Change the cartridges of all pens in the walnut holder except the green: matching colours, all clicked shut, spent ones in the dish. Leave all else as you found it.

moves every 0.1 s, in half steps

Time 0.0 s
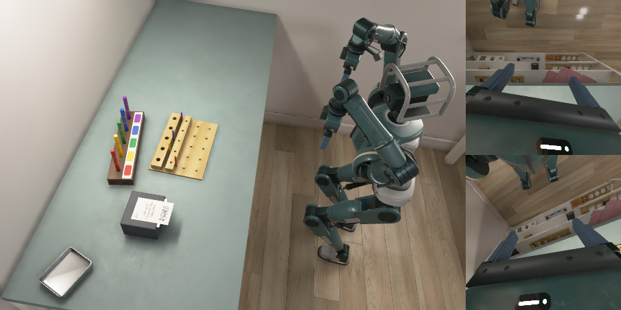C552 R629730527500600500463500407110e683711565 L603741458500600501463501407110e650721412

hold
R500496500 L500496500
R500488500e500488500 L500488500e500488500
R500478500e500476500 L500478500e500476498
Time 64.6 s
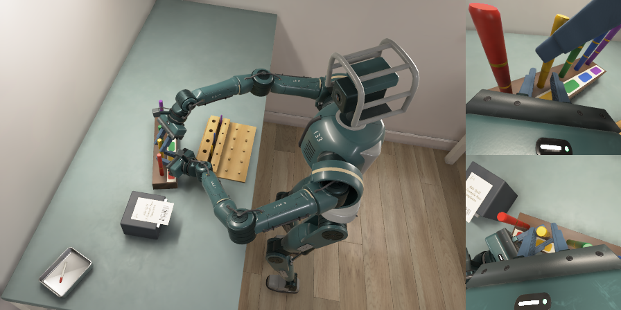C552 R452773463453582467441499580030e546729512 L452785465421530554556501583030e526744370

R500532500 L486506509
R500514500 L494502504
hold
hold
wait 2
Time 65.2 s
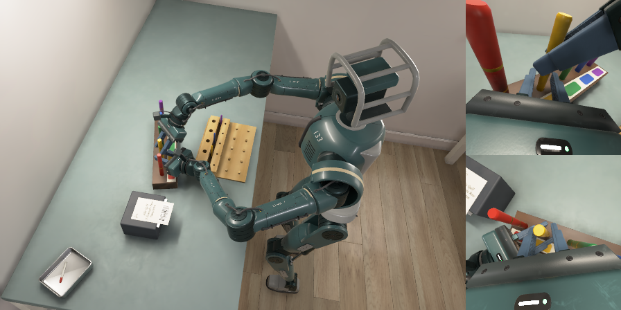C552 R452776463453582467441499580030e546731513 L451785466421530554556501583030e525744372

R500500500500500500470 L500500500502500500470
hold
L500500500500500500500
hold
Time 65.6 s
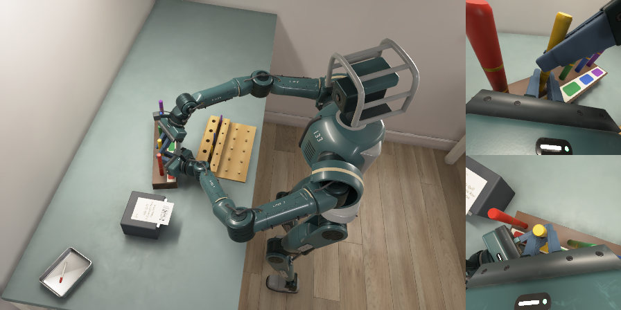C552 R452775463453582467441499581015e546731513 L451785466421529554556500583014e525745372

hold
hold
hold
hold
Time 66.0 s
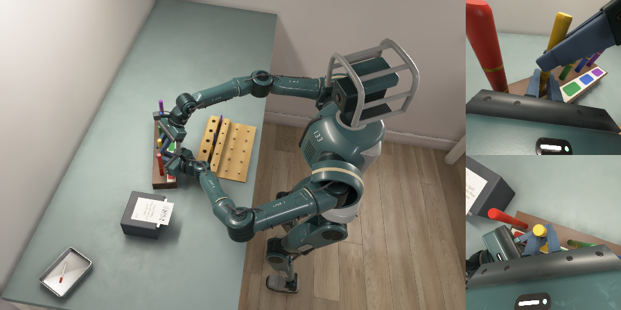C552 R452775463453582467441499580015e546731513 L451785466421529554556500583014e525744372

R500496500 L500502500
R500492500 L500504500
R500486500 L500506498
R500480500
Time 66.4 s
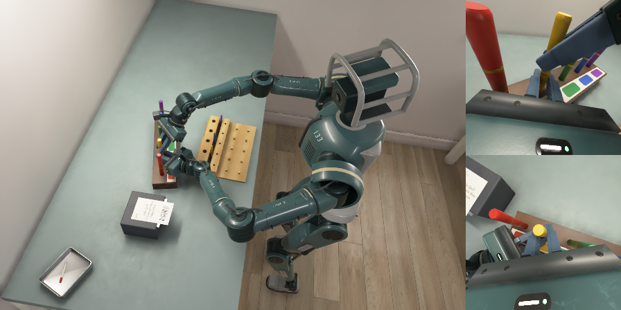C552 R452775463453582467441499580015e546731513 L451785466421528554557500582014e525745372

R500472500
R500466500
R500480500 L500502500
R498486500 L500500500
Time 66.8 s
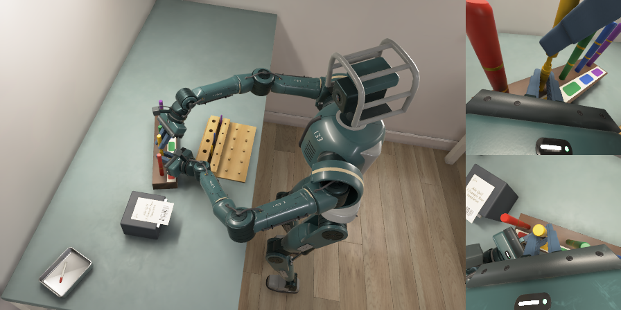C552 R452769463453582467441499580015e546728512 L451785466421529554556500583014e525745372

hold
R500496500
hold
hold
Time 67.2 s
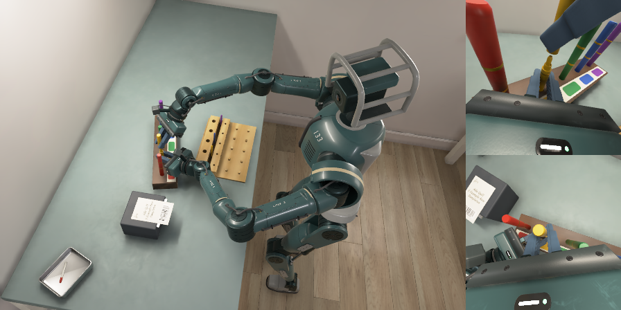C552 R452768463453582467441499581015e546727512 L451785466421529554556500583014e525745372

R504488504 L500500500500500500512
R509472510498496500500
R523448525498486502500
R542436538496478502500 L500496500
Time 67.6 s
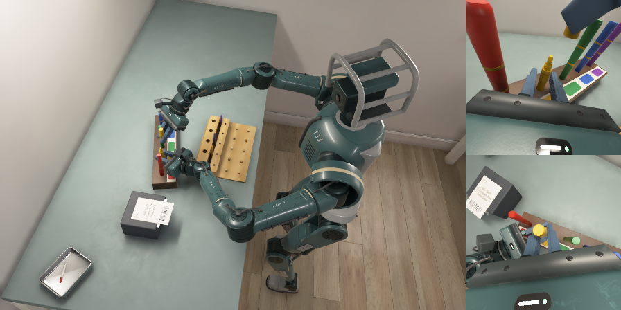C552 R455760466455581463436499577015e547724517 L451785466421529554556500583026e525745372

R557442555494470504500 L502486500
R565460563492466504500 L502474500
R561482559494468504500 L502458498
R551496547494472502500 L502446498
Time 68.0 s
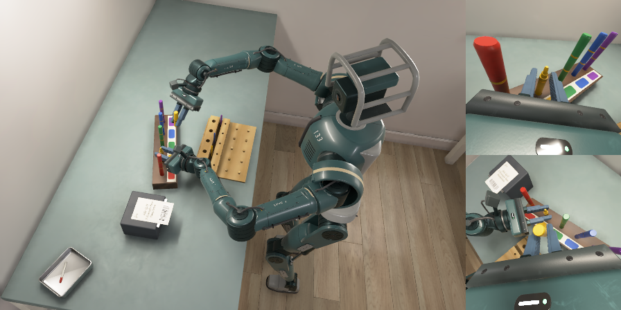C552 R468753478461578450421499561015e552723540 L451779466421529554556500583026e525741371

R532502528496482502500 L502452498
R517502513498492500500 L500470498
L500486498
hold
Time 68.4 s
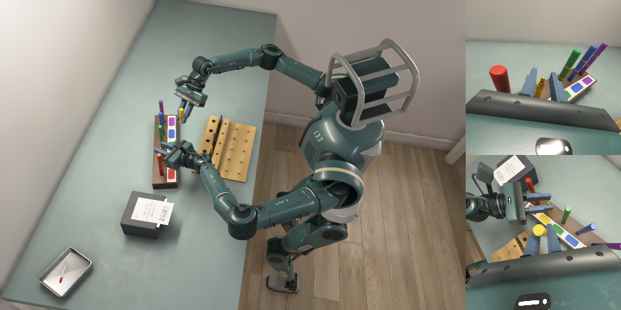C552 R471753481464577447417500556015e555725546 L452773465421529554556501583026e526736370

hold
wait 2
L500500500500500500480
hold
hold
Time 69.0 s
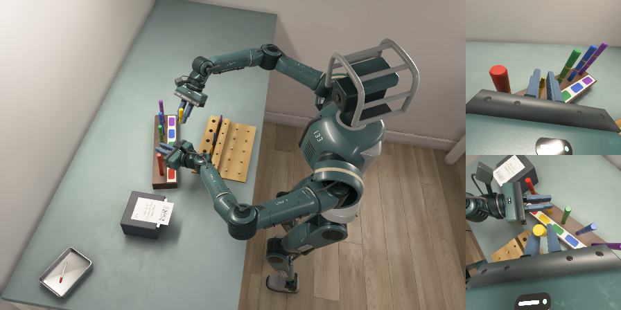C552 R471753481464577447417500556015e555725546 L452773465421529554556501583010e526736370

hold
hold
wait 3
L500490500
L500476500
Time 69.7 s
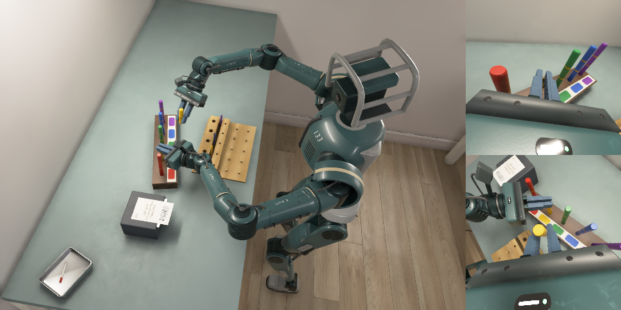C552 R471753481464577447417500556015e555725546 L452772465421529554556501583006e526735370

L500454500e502460500
L500438500
L500430500
L500432500
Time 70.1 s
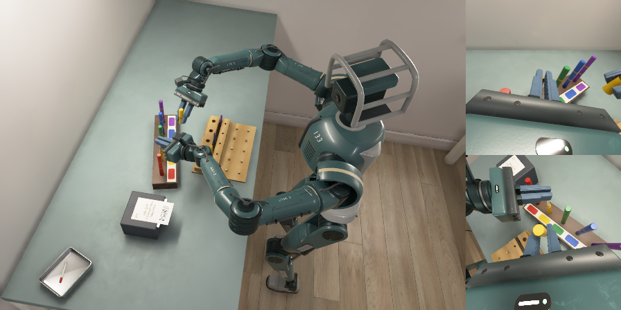C552 R471754481464577447417500556015e555725546 L452762465421529554556501583006e526726369

L500448498
L500466500
L500486500
hold
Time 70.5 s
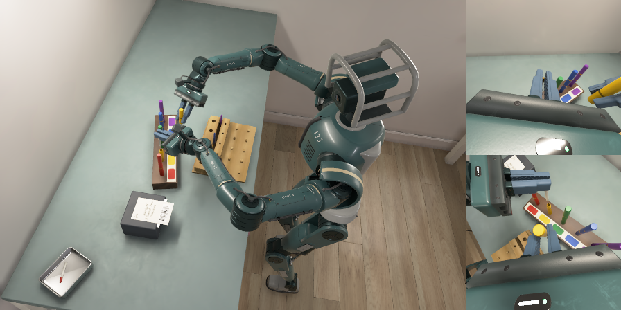C552 R471753481464577447417500556015e555725546 L452752465421529554556501583006e528720369

L500500500
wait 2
B499502498
B498506495
B497511491
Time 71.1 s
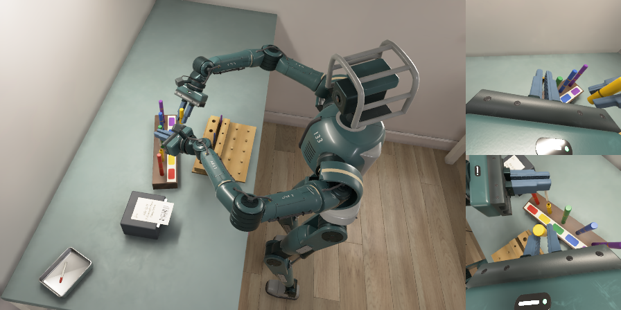C552 R471753481463577447418500557015e556725545 L452752465421529554557501582006e527720369

B496516487
B495520483
R500500500 B493523479
B492526476
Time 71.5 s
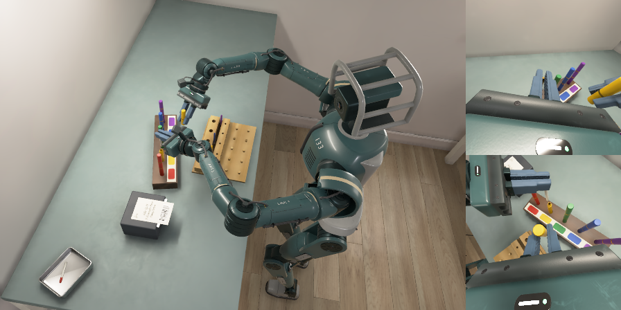C552 R473754480461577449421500561015e560725540 L453753465424529559561501579006e524720365

B492530474
B491533472
B491535469
B490537467
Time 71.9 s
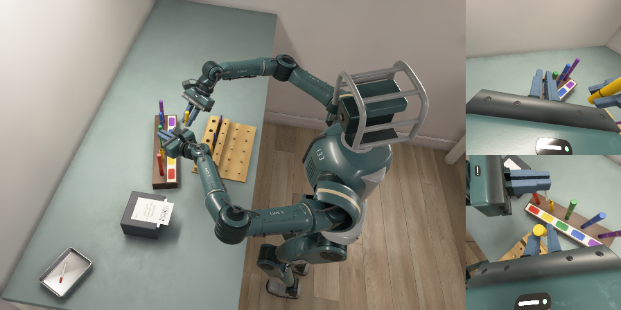C552 R477753478456577453426500568015e568725531 L455752465430529565568501573006e517720360

B490538466
B489538466
B489539466
B490539466
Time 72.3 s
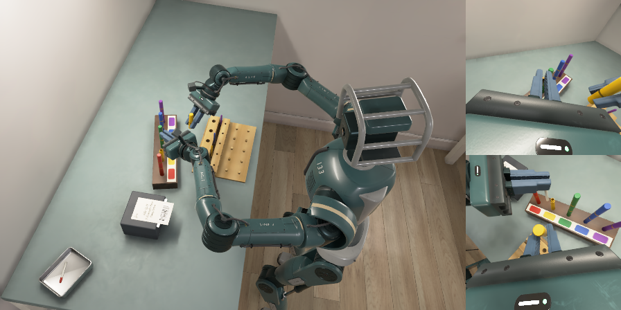C552 R481753475452577458434500575015e577725519 L458752465437529572575501566006e509720354

B490538467
B490537468
B490535469
B491533471
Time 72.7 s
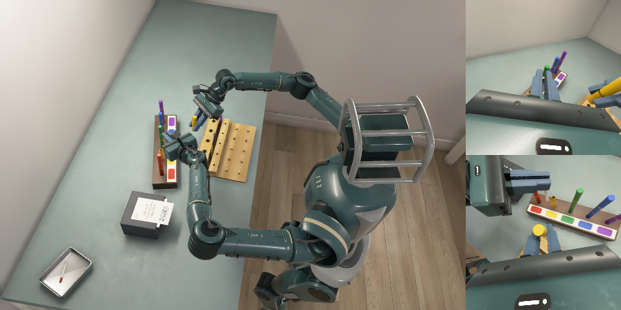C552 R484753473448577462441500581015e584725507 L460752464444529577581501559006e500720349

B492530474
B493527477
B494523479
B495519483
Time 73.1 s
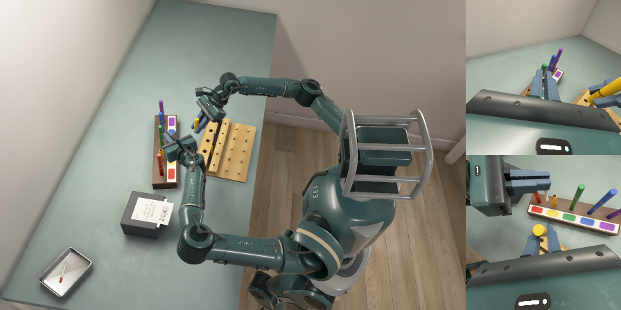C552 R486753471446577466447500585015e588725497 L462752464449529581585501553006e493720346

B495515487
B496511490
B498506494
hold
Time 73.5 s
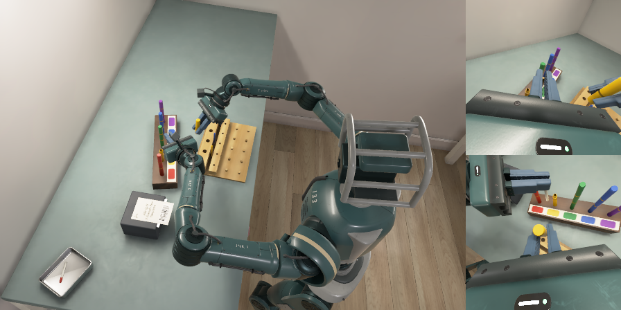C552 R487753470445577467449500586015e590725493 L462752463451529582586501551006e490720345

hold
hold
hold
L498488498
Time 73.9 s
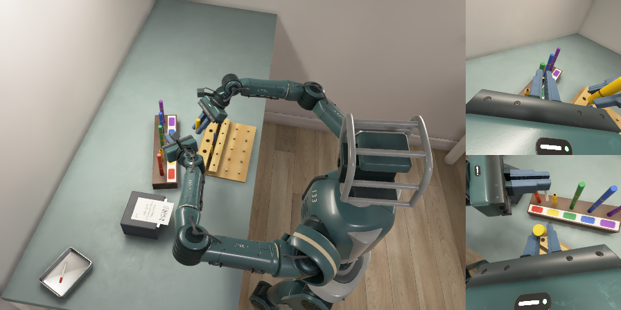C552 R487753470445577467449500586015e590725493 L462752464451529582586501551006e491720345

L496476492502498498500
L483460473504492494500
L467452452505484490500
L450462431509476483500
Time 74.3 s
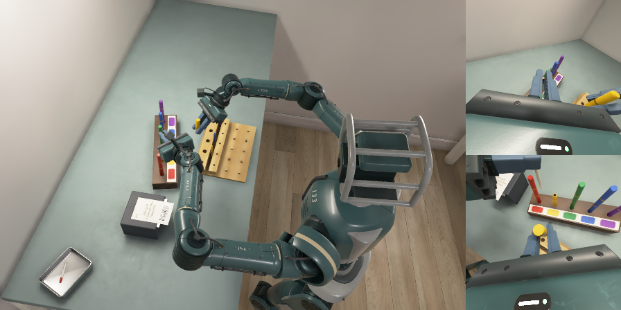C552 R487753470445577467449500586015e590725493 L457744457446530579582494558006e491716340

L442480417511472479500
L435494409511470479500
L437498409511470479500
L437500409513470479500
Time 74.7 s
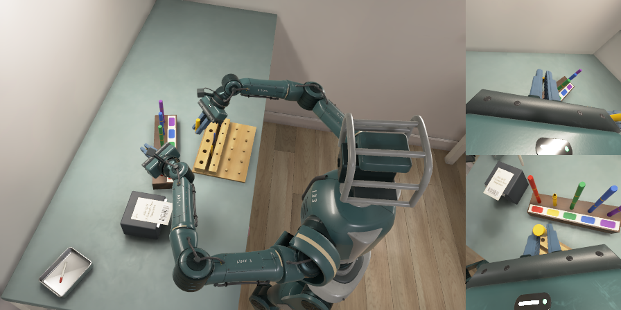C552 R486753470445577467449500586015e590725493 L444742438435533568565477573006e493717327

L437500409513470479500
L437502409511468477500e512504455
L437504409511468477500e512502461
L437510409511470479500e512508461
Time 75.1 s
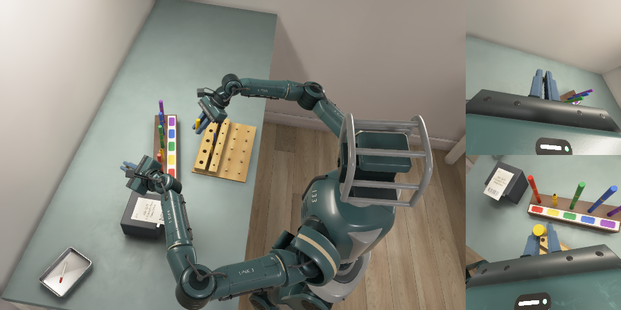C552 R487753470445577467449500586015e590725493 L430743418426539556542462582006e495719317

L437522407511470479500e510514465
L439536409511470479500e509514472
L441550413511470479500
L443558415511470481500
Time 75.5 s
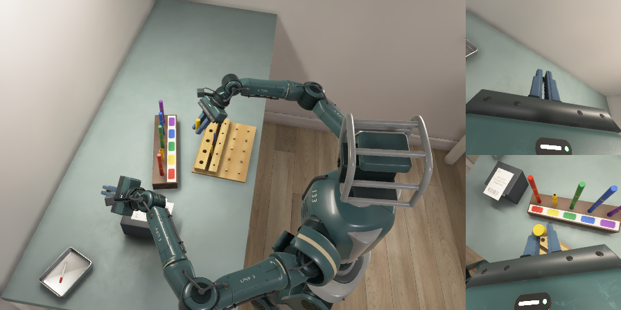C552 R487753470445577467449500586015e590725493 L417751400422546543517450585006e497722311

L445562415511472481500
L445562415511472481500
L446562417511472481500
L446562417511472479500
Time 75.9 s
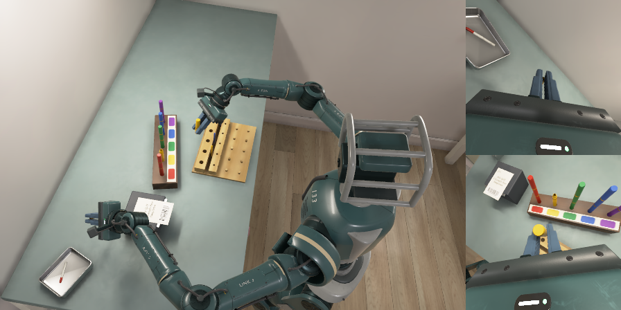C552 R487753470445577467449500586015e590725493 L405765382422554530492443582006e497727308

L446562417511472479500
L446562417511472481500e493508512
L448562417511472481500
L448560417511472481500
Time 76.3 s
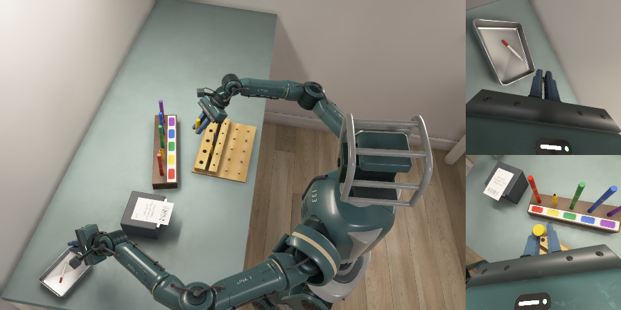C552 R487753470445577467449500586015e590725493 L394778364425563519467439572006e496729310

L448562417509474481500
L452562424509476481500
L459558436507478486500
L474544457505484490500
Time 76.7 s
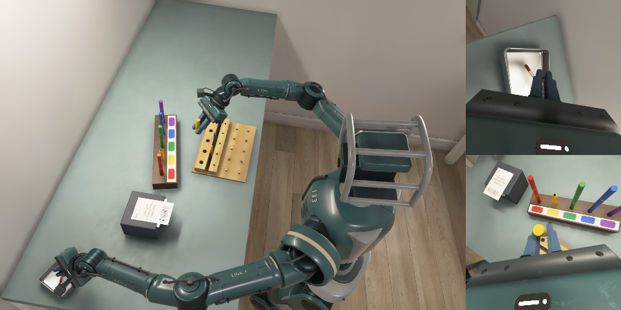C552 R486753470445577467449500586015e590725493 L384790349431571511449440562006e493735318

L487528477
L496512492
L498504498500498500500
hold
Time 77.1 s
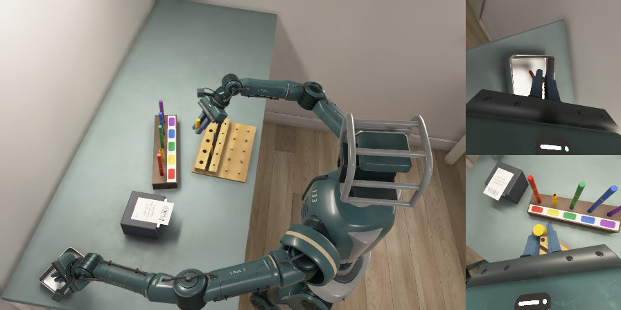C552 R487753470445577467449500586015e590725493 L383793348431572511446440560006e492738321

hold
R505500514500502500500 L500500500500500500520
R512500529500506500500
R523500557500512500500 L500498500
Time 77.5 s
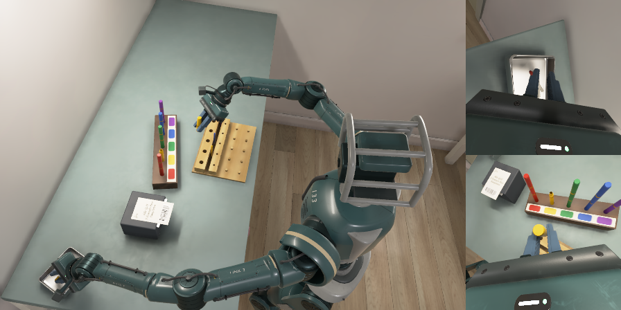C552 R488753474444577469451500587015e592725494 L383793348432572511446440560022e492738322

R532500580500516500500 L500496500
R539500596500518500500 L502480504
R541500600500520500500 L507462510498502502500
R539500596500520500500 L517440525496504502500e509460478
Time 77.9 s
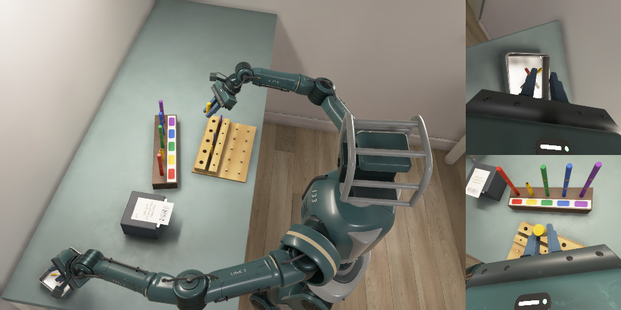C552 R496753494440577477464500593015e601726501 L384787349431572511447440561026e492736320

R537500590500518500500 L528426545494508502500e511452475
R532500580500516500500 L537420558492510504500e509456478
R528500567500514500500 L541424564490510507500e507462484
R519500547500510498500 L542426568490510507500e508464492
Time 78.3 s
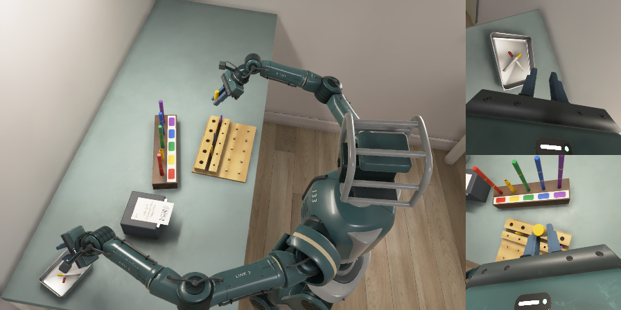C552 R503753510438577484474500597015e609726504 L392771361429569511454442568026e494727315

R512500531502506498500 L544428570490510505500
R507500516 L546438576488512505500
R502500506500502500500 L550450581488512507500
L555470587488514507500
